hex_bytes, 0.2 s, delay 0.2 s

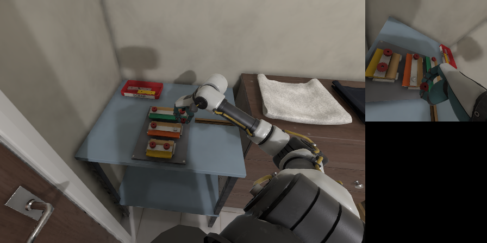R 13 522 520, 0 100 -1, -85 1 53, 18, tips 16 31 124, 24 63 125, 6 64 125, -10 43 56, -22 42 51. Base. Head -39 44. Camera 611, 1 72 70, 100 -2 0

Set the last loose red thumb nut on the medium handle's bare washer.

8318668207EF8113F8F83800800800800800800800800800800800800800800800800800800800800
